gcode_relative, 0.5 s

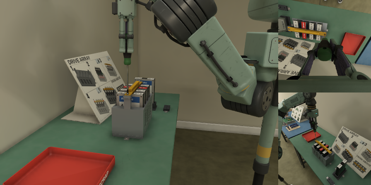R 597 -62 331, 2 -3 -100, -14 99 -3, 31. Base. Camera 406 682 385, 19 -95 -27, -98 -20 1

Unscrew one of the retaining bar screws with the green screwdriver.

G91 G1 X-1.8 Y1.8 Z0.1 A0.4 B1.7 C63.9 S1.0
